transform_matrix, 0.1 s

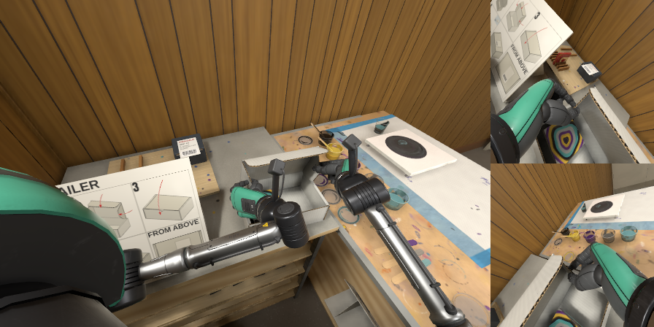R 583 84 178, 33 78 -52, 87 -47 -14, 0, tips 11 42 123, 16 59 127, 6 45 63, -10 43 56, -22 42 50. L 443 227 169, 85 26 -46, 38 -91 18, 0, tips 19 -43 123, 16 -59 125, 7 -45 63, -10 -43 56, -22 -42 51. Base. Head 29 40. Camera 92 41 603, 64 37 -67, 48 -88 -2
right matrix: 0.357 0.872 0.334 0.583 0.407 -0.467 0.785 0.084 0.841 -0.144 -0.522 0.178; gripper: 0.000; thumb: 0.011 0.042 0.123; index: 0.016 0.059 0.127; middle: 0.006 0.045 0.063; ring: -0.010 0.043 0.056; little: -0.022 0.042 0.050
left matrix: 0.372 0.378 0.847 0.443 0.323 -0.909 0.264 0.227 0.870 0.175 -0.461 0.169; gripper: 0.000; thumb: 0.019 -0.043 0.123; index: 0.016 -0.059 0.125; middle: 0.007 -0.045 0.063; ring: -0.010 -0.043 0.056; little: -0.022 -0.042 0.051
base: 0.000 0.000 0.000
head: 0.504 0.702

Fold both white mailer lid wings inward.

right matrix: 0.267 0.901 0.340 0.572 0.380 -0.423 0.822 0.084 0.885 -0.090 -0.456 0.167; thumb: 0.011 0.063 0.113; index: 0.020 0.029 0.115
left matrix: 0.373 0.336 0.865 0.439 0.247 -0.934 0.257 0.218 0.894 0.118 -0.432 0.159; thumb: 0.017 -0.060 0.116; index: 0.020 -0.036 0.116; middle: 0.007 -0.045 0.062; ring: -0.011 -0.042 0.056
